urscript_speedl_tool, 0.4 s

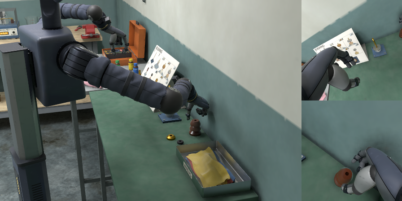R 195 746 1646, -10 97 22, 90 0 43, 42, tips 15 7 124, 15 86 125, 6 43 74, -10 40 67, -21 39 60. L -163 480 1828, 2 100 -4, -86 0 -52, 33, tips 16 -22 125, 24 -71 126, 6 -71 126, -10 -40 66, -22 -39 59. Base. Camera 843, -1 37 93, 100 2 0

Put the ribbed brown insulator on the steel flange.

speedl(in_tool([-0.006, 0.002, 0.025, 0.00, 0.00, 0.02]), a=5) # right
rq_move(141) # right
set_thumb([0.000, 0.000, 0.000]) # right
set_index([0.000, 0.000, 0.000]) # right
set_middle([0.000, 0.000, 0.000]) # right
set_ring([0.000, 0.000, 0.000]) # right
set_little([0.000, 0.000, 0.000]) # right
speedl(in_tool([0.000, 0.000, 0.000, 0.00, 0.00, 0.00]), a=5) # left
rq_move(166) # left
set_thumb([0.000, 0.000, 0.000]) # left
set_index([0.000, 0.000, 0.000]) # left
set_middle([0.000, 0.000, 0.000]) # left
set_ring([0.000, 0.000, 0.000]) # left
set_little([0.000, 0.000, 0.000]) # left
set_base([0.000, 0.000, 0.000])
